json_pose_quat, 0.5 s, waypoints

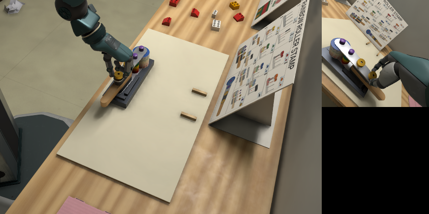R 384 -162 107, 0 0 -100, 87 -49 0, 11, tips 9 29 125, 19 64 125, 7 45 70. Base. Camera 289 -805 763, 22 59 -78, 97 -24 10
{"arm": {"position": [0.384, -0.162, 0.107], "rotation": [0.002, -0.862, -0.506, 0.000], "gripper": 0.011, "thumb": [0.009, 0.029, 0.125], "index": [0.019, 0.064, 0.125], "middle": [0.007, 0.045, 0.070]}, "base": [0.000, 0.000, 0.000]}

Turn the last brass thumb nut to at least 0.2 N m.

{"arm": {"position": [0.383, -0.162, 0.108], "rotation": [0.002, -0.863, -0.505, 0.003], "gripper": 0.017, "thumb": [0.014, 0.024, 0.125], "index": [0.016, 0.069, 0.125]}}
